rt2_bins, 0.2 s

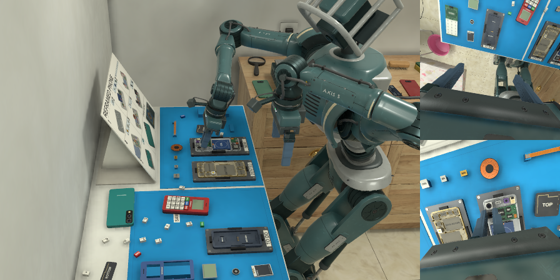R 431 -107 42, 26 0 -97, 0 -100 0, 12. L 277 311 319, 0 0 -100, 0 -100 0, 110. Base. Camera 556 1292 1032, -8 -82 -57, -100 8 3

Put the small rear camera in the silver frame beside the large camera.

0 128 128 122 128 128 128 231 128 128 128 128 128 128 0 128 128 128
